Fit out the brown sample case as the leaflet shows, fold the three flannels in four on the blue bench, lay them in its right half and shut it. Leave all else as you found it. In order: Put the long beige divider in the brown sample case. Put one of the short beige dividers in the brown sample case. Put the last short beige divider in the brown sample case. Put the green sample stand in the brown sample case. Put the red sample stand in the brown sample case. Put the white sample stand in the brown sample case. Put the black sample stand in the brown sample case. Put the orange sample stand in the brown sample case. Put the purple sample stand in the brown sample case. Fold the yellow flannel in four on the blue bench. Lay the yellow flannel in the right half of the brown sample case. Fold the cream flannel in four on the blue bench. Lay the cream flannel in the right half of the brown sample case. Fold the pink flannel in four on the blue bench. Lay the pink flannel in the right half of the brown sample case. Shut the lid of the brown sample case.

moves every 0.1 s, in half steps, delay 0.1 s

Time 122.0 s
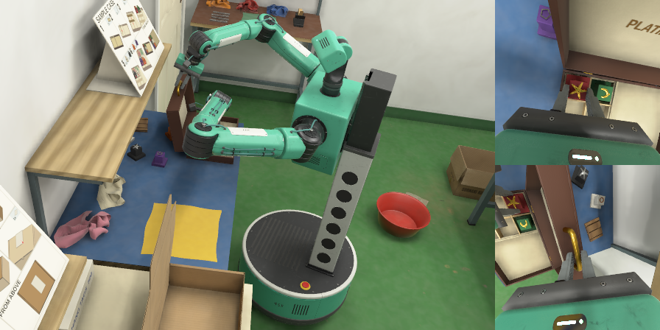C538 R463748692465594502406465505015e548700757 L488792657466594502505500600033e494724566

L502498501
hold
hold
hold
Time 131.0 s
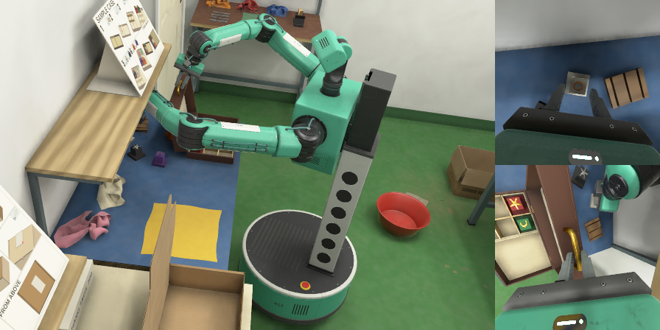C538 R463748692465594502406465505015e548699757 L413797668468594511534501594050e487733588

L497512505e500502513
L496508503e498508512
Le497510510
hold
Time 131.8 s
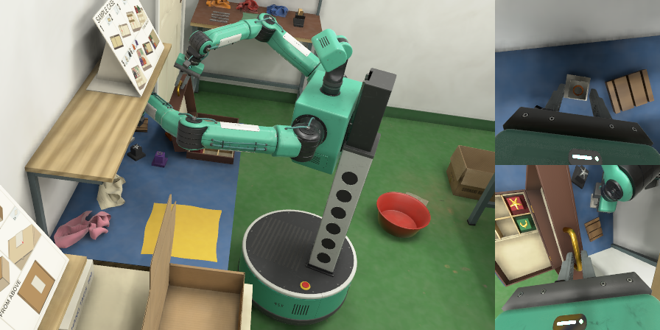C538 R463748692465594502406465505015e548699757 L411800668468594511534501594050e487734590

L503496499500500500460
L503496499500500500490
L502496501502500501490
L504498502502500501490
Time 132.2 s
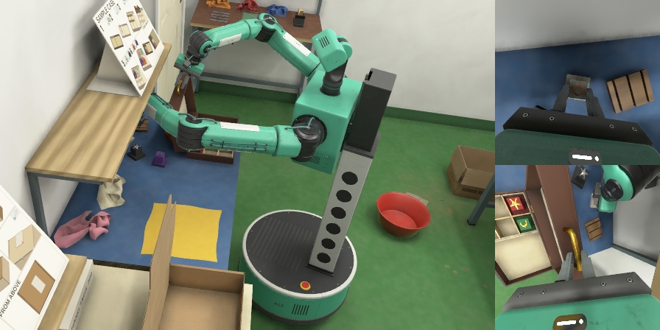C538 R463748692465594502406465505015e548699757 L411800668468594511534500594033e487734590

hold
hold
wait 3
L500480500
L496466498
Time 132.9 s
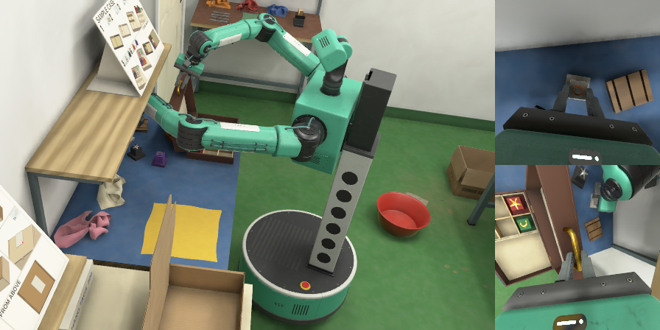C538 R463748692465594502406465505015e548699757 L412800668468594512534500594033e487734589

L495464488502498501500
L494472477506496501500
L489480453512494499500e507498461
L484484432514492499500
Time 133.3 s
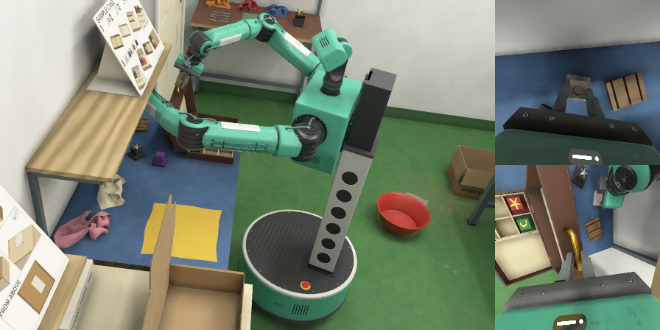C538 R463748692465594502406465505015e548699757 L410793664468594514532497595033e488732584

L483488423514492499500
L484490423514492499500
L490490422514494499500
L498490419513494498500e522508437
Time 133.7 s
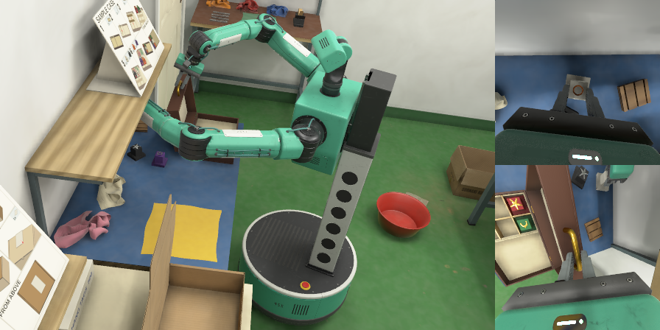C538 R463748692465594502406465505015e548699757 L406792650468592521527487596033e491734573

L508488418513494498500e526506435
L517488423514494499500e530510432
L527490437514494499500e532508436
L535490455511494497500
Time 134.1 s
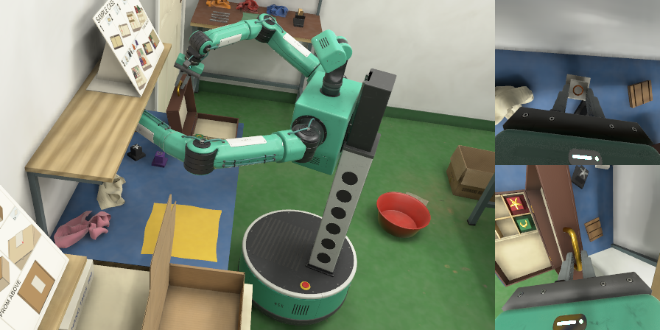C538 R463748692465594502406465505015e548699757 L407790632468590529522477595033e497735557

L547492471503494499500
L560492482496494500500
L569494485491494500500
L575494483489496499500
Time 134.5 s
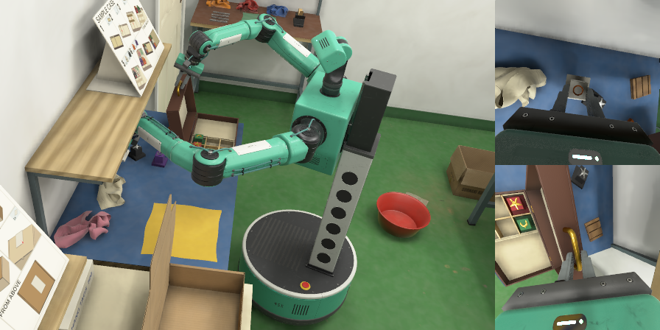C538 R463748692465594502406465505015e548700757 L417789625467589531518474595033e504735546

L580494482490496501500
L582494483491494500500e532496462
L581492485491494500500e528492470
L577490487490496497500e526492473
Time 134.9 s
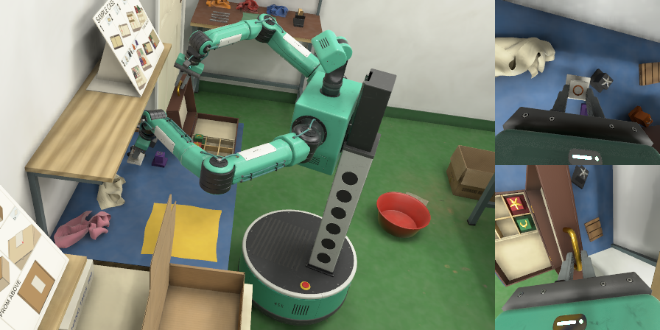C538 R463748692465594502406465505015e548700757 L435788621465591522513482597033e513734535

L578492490490498497500
L579492493490498497500
L580490495491496495500
L583490497491496495500
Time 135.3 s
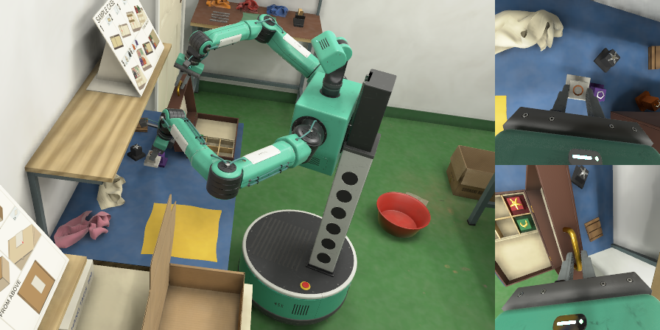C538 R463748692465594502406465505015e548700757 L452786619466593515511488599033e518734530

L581488501490498497500
L580488504490498497500
L577490509491496495500e497486505
L574494510491496495500
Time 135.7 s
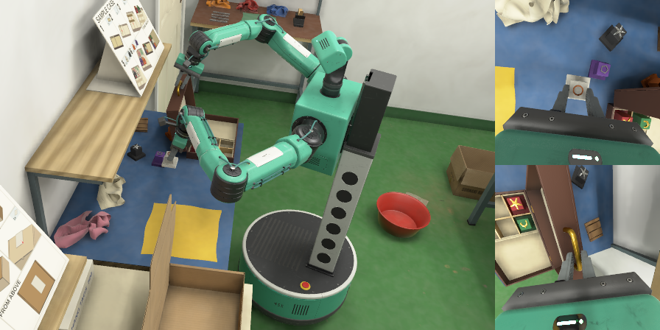C538 R463748692465594502406465505015e548700757 L467784619468594508508494599033e520734528

L568494514491498495500
L565496519493498496500
L563498527
L565500535498500499500
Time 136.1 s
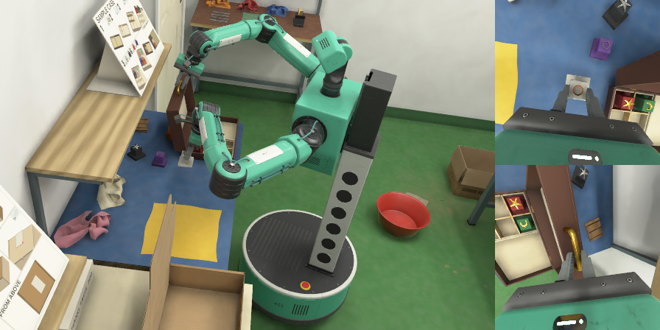C538 R463748692465594502406465505015e548700757 L483784622470595502506500600033e517731531

L565500544
L563498552
L556500560e452476560
L547502564e449474575
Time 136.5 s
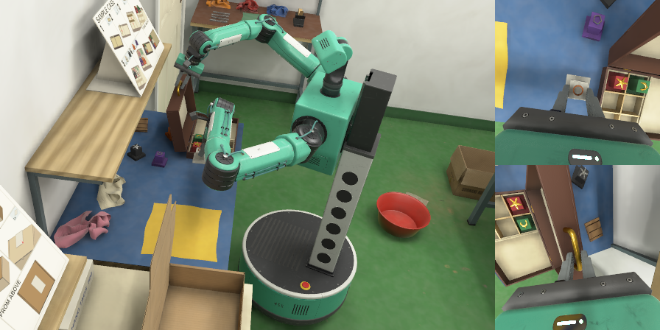C538 R463748692465594502406465505015e548700757 L496784632470596501506501600033e509727541

L535500566500500500500
L526500571501500503500
L519502574
L517502575500500504500
